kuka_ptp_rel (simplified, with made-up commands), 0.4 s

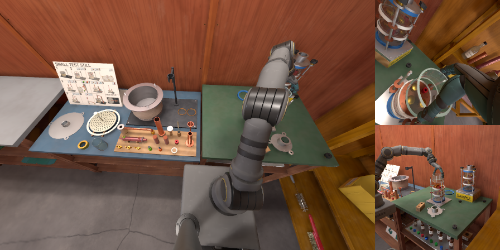R joints -2 33 -34 69 -18 70 75, 507 -265 236, 0 0 -100, -10 -99 0, 81, tips 12 -16 100, 18 91 103, 4 89 105. Torso joints 508. Base. Camera 10 162 667, 54 3 -84, 6 -100 0

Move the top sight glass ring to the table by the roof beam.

PTP_REL {A1 -7.28, A2 -5.99, A3 -0.59, A4 -1.20, A5 -3.14, A6 9.55, A7 2.27}
GRIP(78.5)
